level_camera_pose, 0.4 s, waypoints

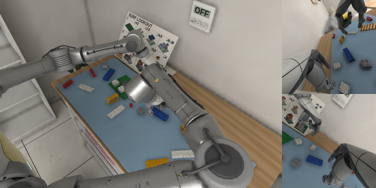R 69 639 512, 0 100 0, 79 0 61, 28, tips 14 20 134, 17 81 135, 6 47 80, -11 43 71. L 60 668 721, -1 100 0, -91 -1 42, 27, tips 14 -21 134, 16 -81 135, 6 -47 80, -11 -44 71. Base. Camera 1585, 0 73 69, 100 0 0
R517660378500600500579500561028t500500500i500500500m500500500r500500500 L515667430499600500409499542027t500500500i500500500m500500500r500500500 B500500500

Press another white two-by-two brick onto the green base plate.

R518660378500600500579500561028i500501500 L529679418500600500420500560027
